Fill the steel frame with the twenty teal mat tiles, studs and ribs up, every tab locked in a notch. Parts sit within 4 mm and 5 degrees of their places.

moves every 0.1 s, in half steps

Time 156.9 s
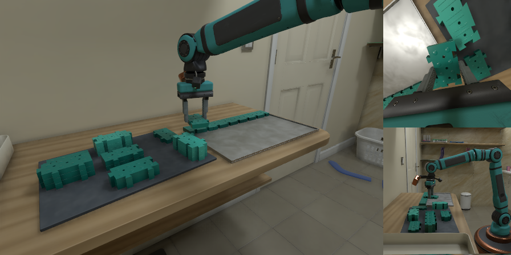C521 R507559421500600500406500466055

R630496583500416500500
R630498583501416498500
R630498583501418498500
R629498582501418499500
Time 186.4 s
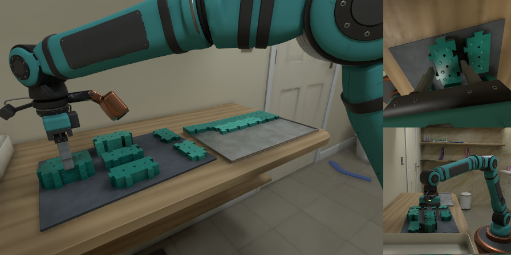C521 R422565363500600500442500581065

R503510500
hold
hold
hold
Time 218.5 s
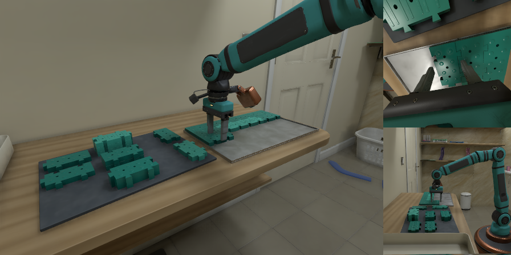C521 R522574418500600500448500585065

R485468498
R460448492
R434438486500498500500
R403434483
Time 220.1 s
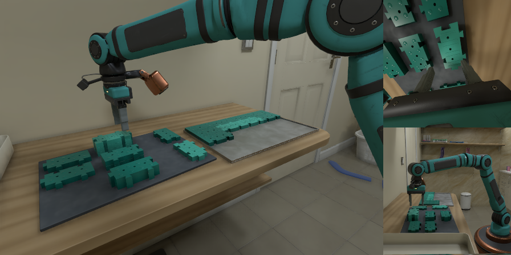C521 R444558405501600501443500582065

R435506489499498502500
R466506493
R488504496
hold
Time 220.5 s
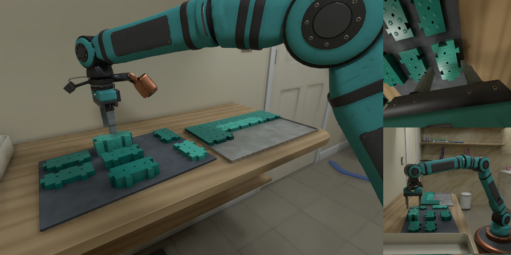C521 R435560404500600500442500581065

R503498500
hold
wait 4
R504496501
hold
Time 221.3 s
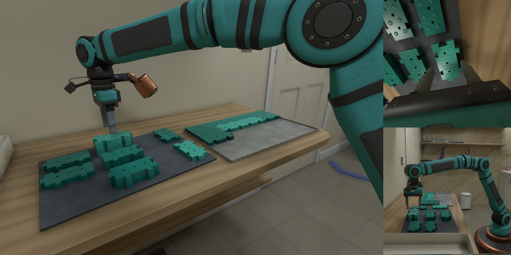C521 R435560404500600500442500581065

hold
hold
R503504500
R503512500
R503520500
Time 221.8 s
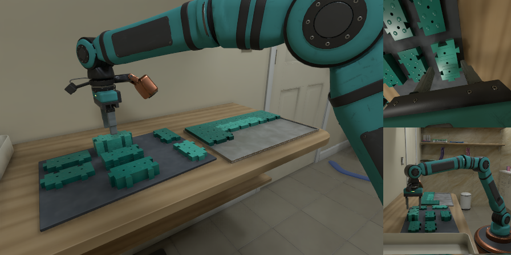C521 R435560404500600500442500581065

R503524500
R503524500
R503524500
R503516500
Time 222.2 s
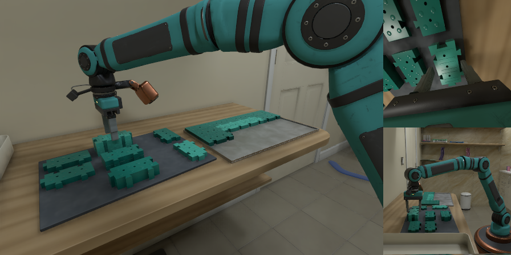C521 R435565404500600500442500581065

R503510500
hold
R503500500
R503498500500500500482
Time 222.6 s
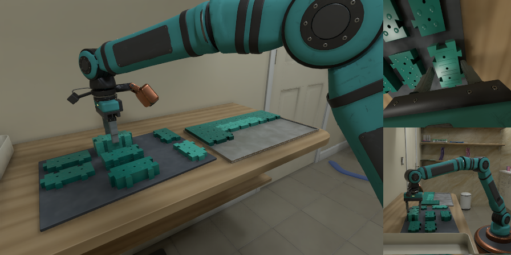C521 R435568404500600500442500581065

hold
hold
hold
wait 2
R503488500
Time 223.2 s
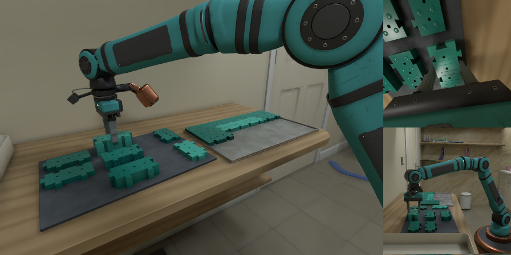C521 R435568404500600500442500581055

R504478501
R509468501
R519466504
R546474511500502500500
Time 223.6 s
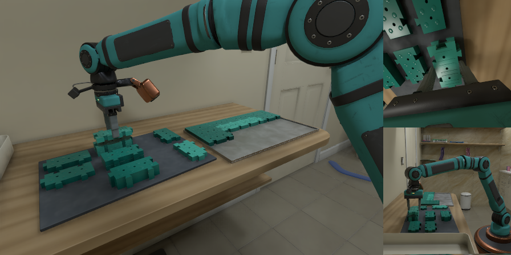C521 R437563404500600500442500581055

R579484520
R615492528
R636494532500502500500
R648496536500504500500
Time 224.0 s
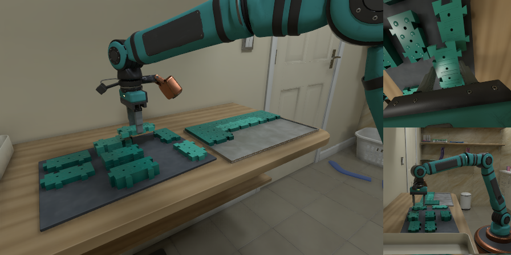C521 R458562410500600500443500582055

R652496538
R654498538501504498500
R654496537
R653496538501502498500
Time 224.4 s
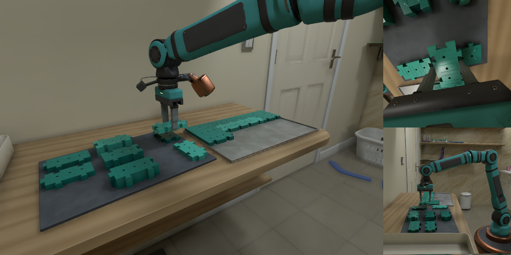C521 R485562416500600500445500583055

R653496537501502498500
R654498540501504498500
R654498539
R654496538501504498500
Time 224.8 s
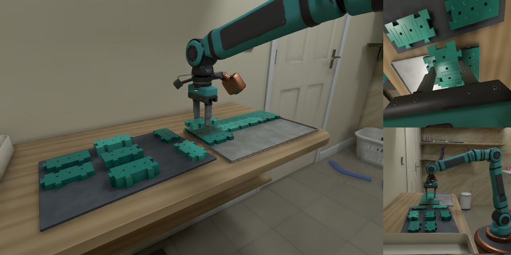C521 R513562424499600500446500584055

R652498538
R647506537
R635514533501502498500
R608522528
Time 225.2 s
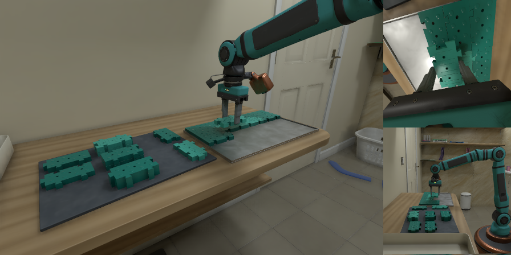C521 R539564430499600500448500585055

R575526519501502498500
R540526511
R518520504
hold
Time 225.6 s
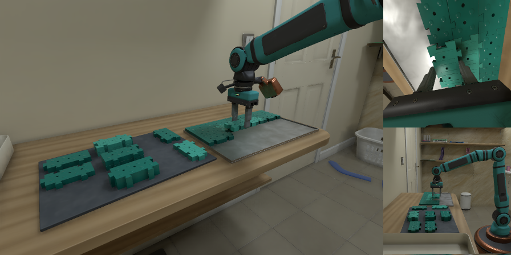C521 R547569432500600500448500585055

hold
R501498498
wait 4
R497498498
hold
hold
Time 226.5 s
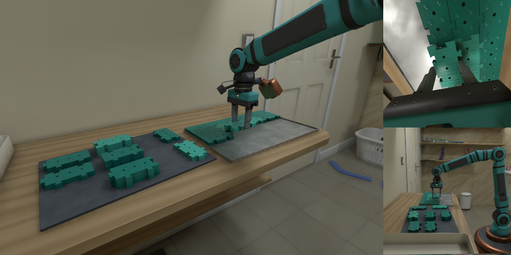C521 R546569432500600500448500585055

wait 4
R501500498
R503504499
R504508498
R504510498
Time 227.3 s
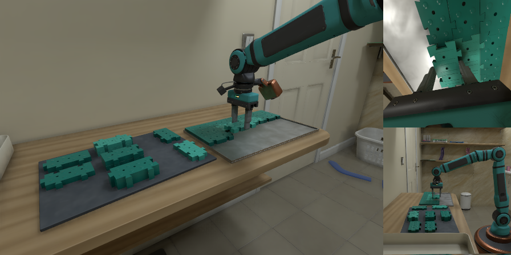C521 R546570432500600500448500585055

R501510498
R501510498
R501510498
R501508498
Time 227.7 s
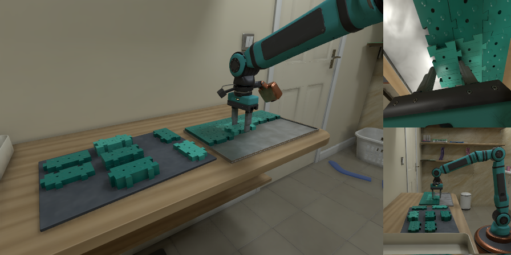C521 R547573432500600500448500585055

hold
hold
hold
R501498498500500500510
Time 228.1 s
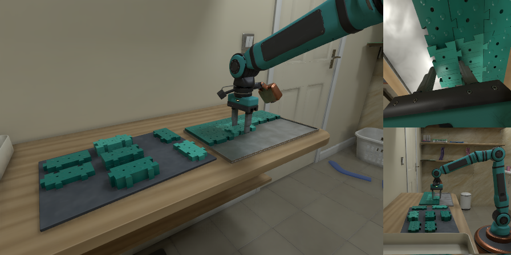C521 R547574432500600500448500585055

hold
hold
hold
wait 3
R499486497
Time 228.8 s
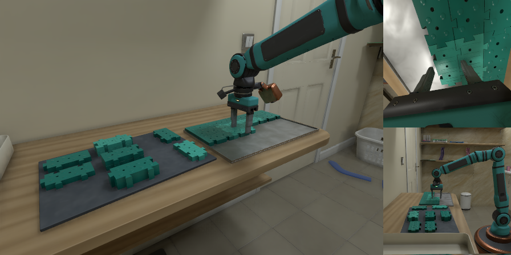C521 R547574432500600500448500585065

R497470498
R481452493
R461442488
R425446480
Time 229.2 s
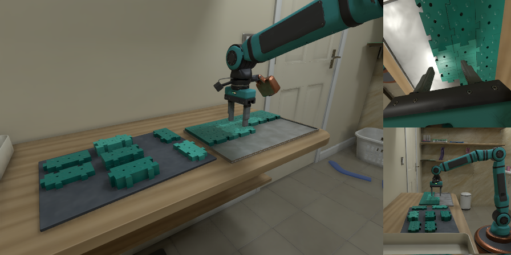C521 R542565431500600500448500586065

R396460472500498500500
R374478466
R363490463500496500500
R359494463
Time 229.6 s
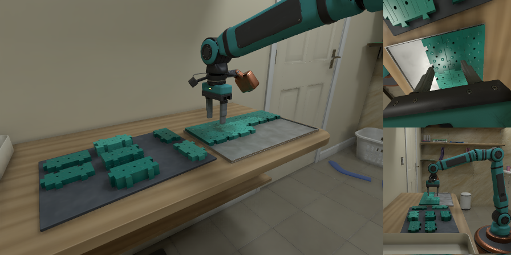C521 R522562426501600500447500585065

R357498461499496502500
R357498460
R358498462
R358498462499498502500
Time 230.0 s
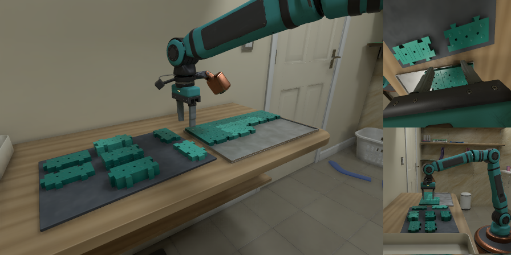C521 R493561419501600500446500584065

R357498463499496502500
R357500463
R358500462499496502500
R358498461
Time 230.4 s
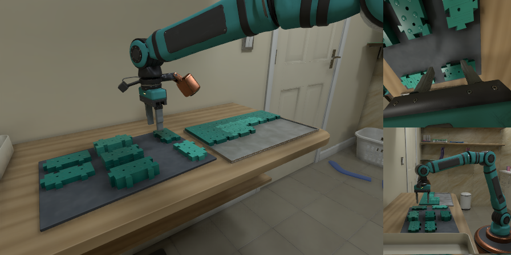C521 R470562413501600500444501583065

R359498463501496503500
R365498464
R376500469
R403504474499498502500
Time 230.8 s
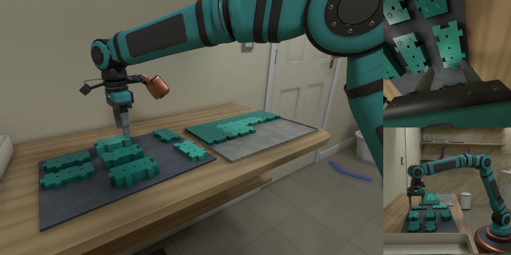C521 R442562405501600501442500582065

R432506482
R464506489
R486504495
R498502499
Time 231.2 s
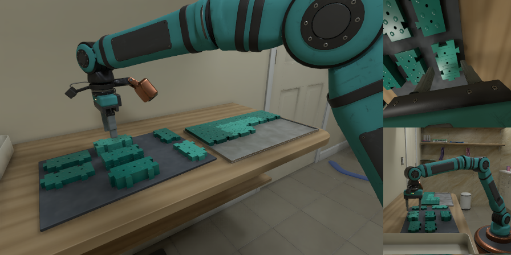C521 R435563404501600500442500581065

hold
hold
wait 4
R504496501
hold
